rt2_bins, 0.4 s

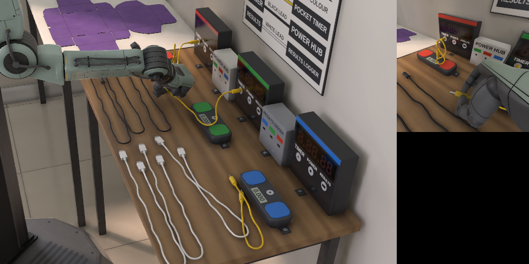R 307 403 811, -41 21 -89, 46 89 0, 0, tips 22 42 128, 25 66 130, 8 53 77, -13 51 68. Base. Camera 1005 -902 1702, -34 75 -57, 90 43 4

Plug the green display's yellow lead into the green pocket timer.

0 170 119 147 85 46 145 254 130 139 120 130 118 119 128 129 127 128 129 128 128 128 128
